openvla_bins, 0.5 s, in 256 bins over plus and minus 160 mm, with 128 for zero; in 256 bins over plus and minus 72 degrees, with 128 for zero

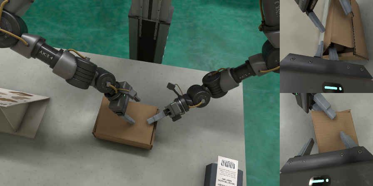R -22 67 879, 51 53 68, -22 84 -50, 88. L 42 109 871, -88 47 6, 9 4 99, 18. Base. Camera 943, 3 -43 -90

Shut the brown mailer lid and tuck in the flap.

128 128 128 129 128 128 205 186 92 112 128 128 128 42 128 128 128
